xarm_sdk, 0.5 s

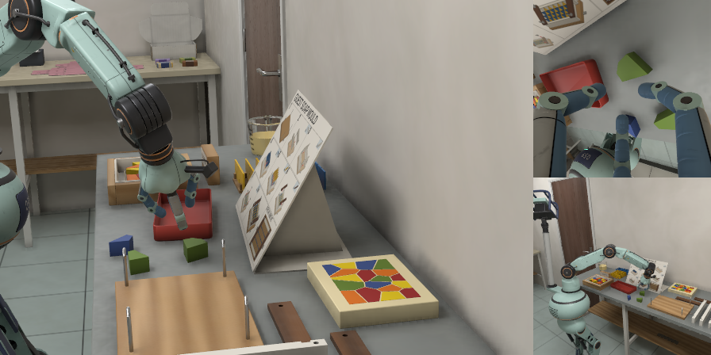R 390 -449 100, 24 45 -86, -78 -43 -44, 46, tips 0 -31 147, 27 15 147, -27 16 146. Base. Camera 209 -2023 586, 21 94 -26, 97 -23 -3
arm.set_servo_cartesian([389.9, -448.7, 99.7, -152.8, 14.4, -53.7])
arm.set_gripper_position(276)
arm.move_thumb(0.0, -30.9, 146.6)
arm.move_index(27.0, 15.3, 146.7)
arm.move_middle(-27.0, 15.9, 146.4)
base.move(0.0, 0.0, 0.0)

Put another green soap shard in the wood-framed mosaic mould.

arm.set_servo_cartesian([421.0, -430.3, 65.7, -177.8, 0.4, -34.2])
arm.set_gripper_position(277)
arm.move_thumb(0.0, -30.4, 146.5)
arm.move_index(26.4, 14.9, 146.6)
arm.move_middle(-27.2, 15.9, 146.3)
